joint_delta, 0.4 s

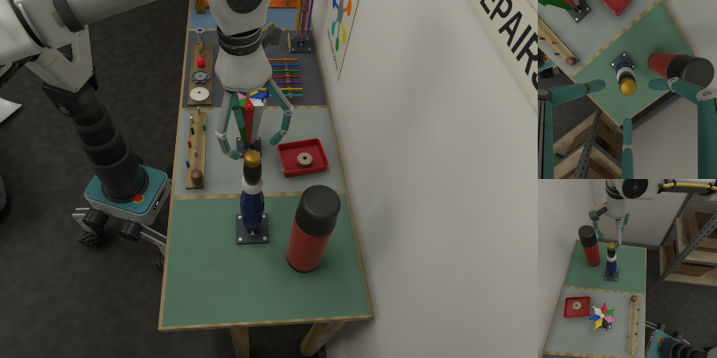R joints 136 32 -114 79 121 -95 89, 645 -221 387, 6 0 -100, 68 -73 5, 71, tips 0 -43 199, 36 21 200, -36 21 200. Torso joints 324. Base. Camera 788 -625 911, -13 53 -84, 95 30 4

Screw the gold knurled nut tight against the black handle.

R589594515697467539514503t500499500i501501500m498501500 B500500500
